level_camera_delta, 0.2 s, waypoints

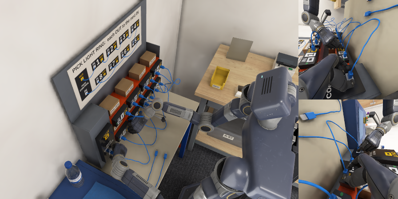R -99 1170 776, -63 73 26, -32 5 -95, 2, tips 18 36 123, 16 60 125, 7 45 63, -10 44 56, -22 42 51. L -182 1163 611, -60 72 35, -49 2 -87, 22, tips 15 -21 125, 15 -72 125, 7 -44 73, -10 -40 65, -22 -39 58. Base. Camera 1280, 1 76 65, 100 -1 0

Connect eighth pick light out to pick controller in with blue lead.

R492499508500501501498t501531485i507467483m500500500r500500499l500500500 L498501501500500500499t500500500i499501501m500500501r500499501l500500502 B500500500
